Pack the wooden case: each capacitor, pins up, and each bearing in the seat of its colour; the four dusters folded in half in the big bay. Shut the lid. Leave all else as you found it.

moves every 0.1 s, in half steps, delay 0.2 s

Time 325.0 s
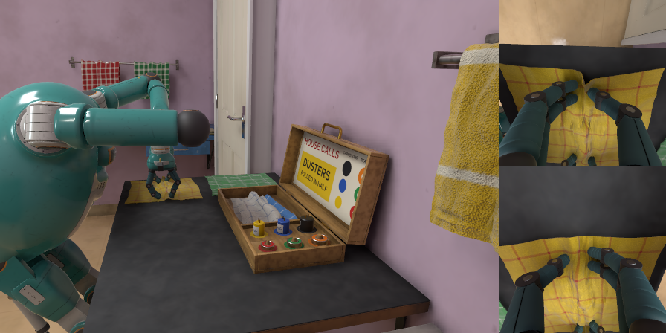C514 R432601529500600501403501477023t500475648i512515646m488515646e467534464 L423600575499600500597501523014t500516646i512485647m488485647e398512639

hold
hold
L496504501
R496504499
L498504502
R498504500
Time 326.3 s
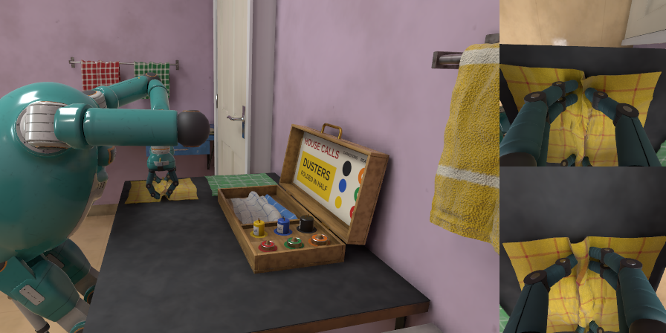C514 R432601529500600500403500477013t500485646i512515646m488515646e467534464 L422600575499600500597501523007t500509646i512485647m488485647e398512639

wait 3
Li500499500
hold
hold
Rt500508498
hold
Rt500506499
hold
hold
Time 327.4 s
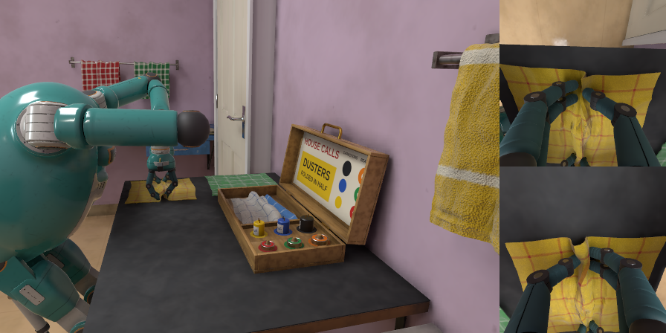C514 R432601529499600500403499477007t500491645i512514646m488514646e467535464 L422601575498600500597502523006t500508645i512485647m488486647e398512639

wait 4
R498500500t500504500i500496500m500496500
R496500499
R496500499t500505500i500496500
R496500499500500498500t500501500i500495500m500496501
Ri500494499m500496500
Ri500493499m500495500
Rt500501499i500493499m500494500
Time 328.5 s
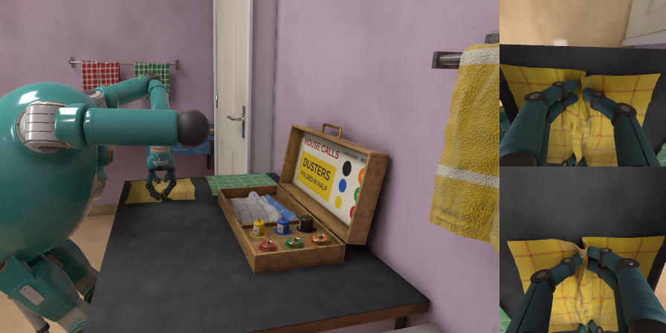C514 R431601529500600500403500477004t500491647i512513647m488510647e467534464 L422601575498600500597502523006t500508645i512485647m488486647e398512639

Ri500496499
Ri500498499m500494500
Rt500504499i500497499m500495499
Rt500507497i500494498m500495498
Rt500509496i500492497m500494496
Rm500494497
hold
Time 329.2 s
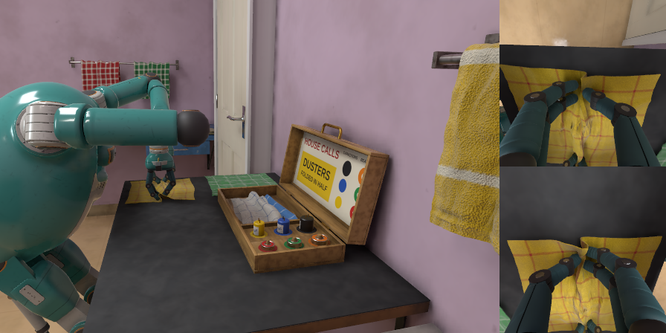C514 R431601529500600500403500477001t500490646i512511648m488506647e467534464 L422601575498600500597502523006t500508645i512485647m488486647e398512639

hold
L500504500
hold
hold
Lt500509501
hold
Lm500499500
Lt500506501
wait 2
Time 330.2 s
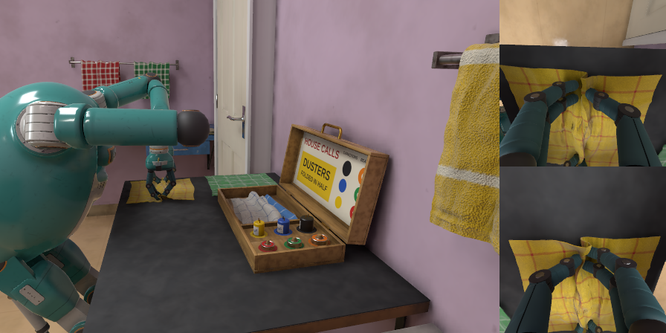C514 R431601529500600500403500477000t500491646i512511648m488505647e467534464 L422601575498600500597502523010t500513644i512486646m488486646e398512639

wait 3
L504502501t500497501i500504500m500505500
hold
L506502501500500498500t500497501i500505500
L506502503t500496501i500505500m500506500
L506500501500500498500t500496500i500505500
Lt500495500i500505500m500507499
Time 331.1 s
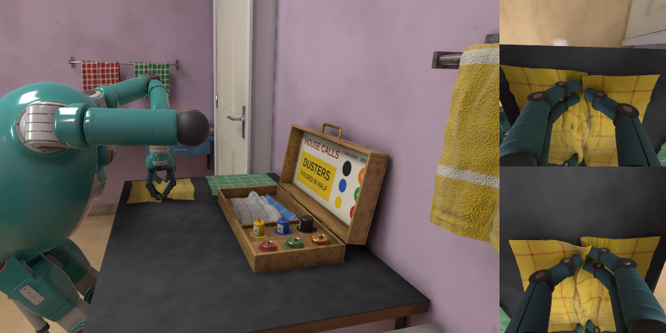C514 R431601529500600500403500477000t500491646i512511648m488505647e467534464 L423600575499600500597501523004t500510645i512490647m488489647e398512639

L504502501500500498500t500494500i500505500m500507499
Li500505500m500503499
Lt500498499i500506499
Lt500495498i500504498m500506498
Lt500492496i500507497m500509497
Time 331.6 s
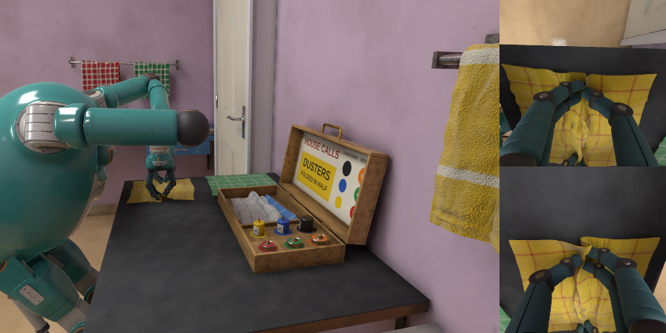C514 R431601529500600500403500477000t500491646i512511648m488505647e467534464 L423600575500600500597500523000t500507646i512494647m488491648e398512639

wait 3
R502498498 L502500500
R502496498 L502498500
R502494500 L502494500
R500490500 L502490502
R500488500 L500490502
R500490500e500486498 L500490500
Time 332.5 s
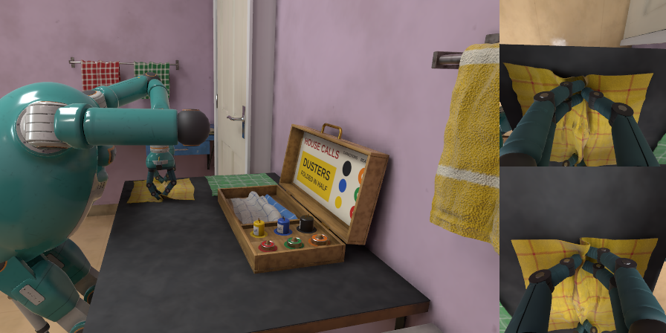C514 R431599529500600500403500477000t500491646i512511648m488505647e467533464 L423599575500600500597500523000t500506646i512495647m488493647e397512639

R502490500 L502488500
R502490500 L502488500
R502490500 L500492500
R502492500 L500494500
R502494500 L500494500
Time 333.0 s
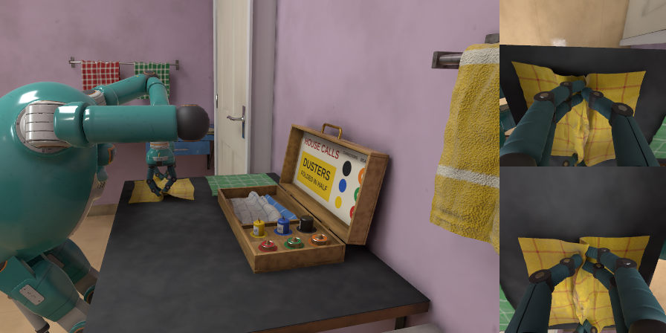C514 R431597529500600500403500477000t500491646i512511648m488505647e467531464 L423596575500600500597500523000t500506646i512495647m488494647e396510639

hold
hold
hold
R500496500 L500496500
R500492500 L500492500
R502486500 L500486500
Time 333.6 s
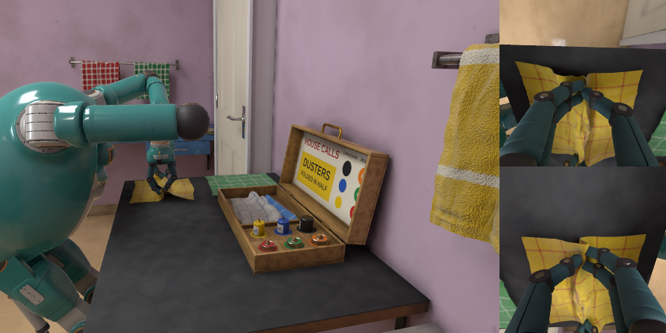C514 R432595529500600500403500477000t500491646i512511648m488505647e467530464 L423595575500600500597500523000t500506646i512495647m488494647e396510639

R502480500 L500482500
R502478500 L500480500
R502480500 L500480500
R502480500 L502478500
R502480500 L500480500
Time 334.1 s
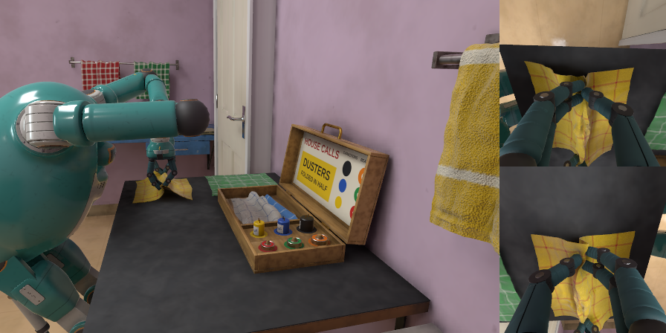C514 R432591529500600500403500477000t500491646i512511648m488505647e467527464 L423590575500600500597500523000t500506646i512495647m488494647e394508639

R502480500 L500480500
R502480500 L500480500
R502482500 L502482500
R502486500 L502486500
R502490500 L500490500
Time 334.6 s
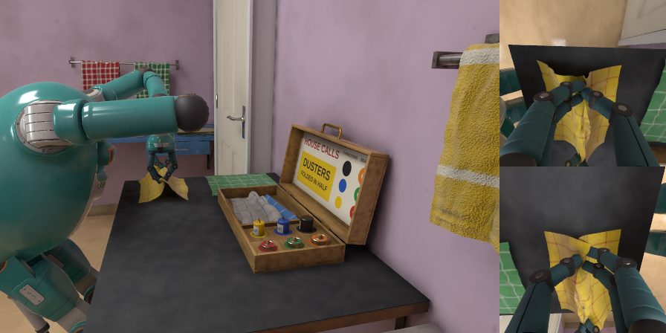C514 R433585529500600500403500477000t500491646i512511648m488505647e467524463 L423585575500600500597500523000t500506646i512495647m488494647e392506640

R502492500 L500492500
hold
hold
hold
R502490500 L502490500500500498500
R504478499500500498500 L504478499
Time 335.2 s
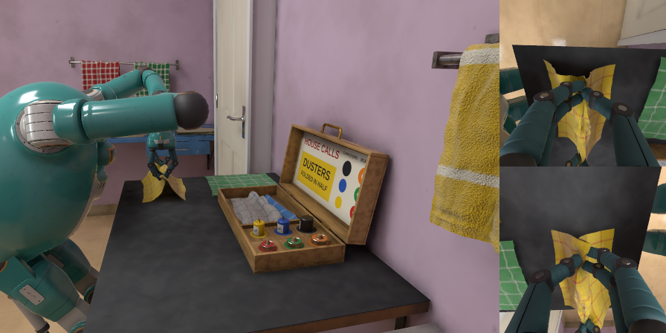C514 R433583530500600500403500477000t500491646i512511648m488505647e467523463 L424583575500600500597500523000t500506646i512495647m488494647e391505640

R506462499501500496500 L506464499501500496500
R508450500501500496500 L508454500501500496500e487476495
R513448498501500494500 L511450498501500494500
R515450497501500494500 L515452497503500494500
R518456491501500494500 L518458491501500496500
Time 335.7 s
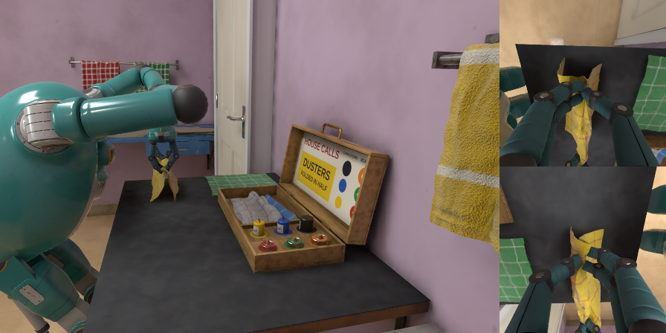C514 R435574529503600501403503477000t500491646i512511648m488505647e466516462 L425574575503600500597497523000t500506646i512495647m488494647e388500639

R523460486501500496500e494470478 L523462488501500496500
R528470481501500496500 L526470482501500494500
R531476477501500496500 L531476477503500494500
R534482472501500494500 L534482472503500496500
R539488467501500494500 L537488466501500496500
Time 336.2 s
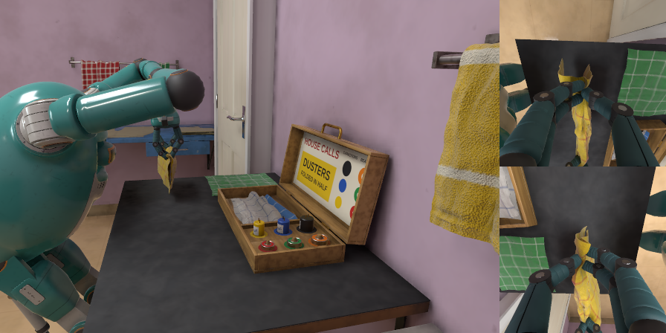C514 R441564526508600502403508477000t500491646i512511648m488505647e465510455 L431564571508600502597492523000t500506646i512495647m488494647e393496635

R541490465501500496500 L541492465501500496500
R541492465501500496500 L541492465501500494500
R543492465501500494500 L541492465501500494500e537486466
R541492465 L541492465501500494500e535484464
R542490463501500496500 L541492465
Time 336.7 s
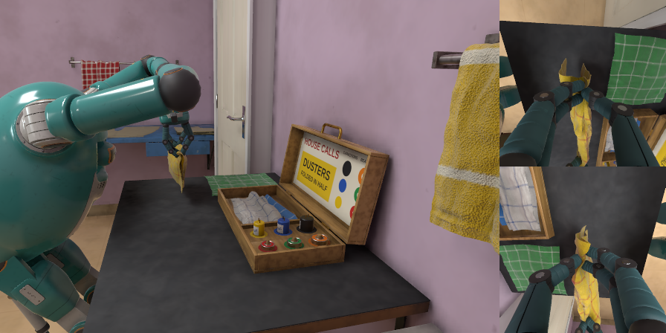C514 R452561517512599503403512477000t500491646i512511648m488505647e464511442 L442561562512599503597488523000t500506646i512495647m488494647e404493626

R542492463501500494500 L541492465501500496500
R541492465501500494500 L541492465501500494500
R541492465501500496500 L541492465501500494500
R543492465501500496500 L541492465501500494500
R543492465501500494500 L541494465
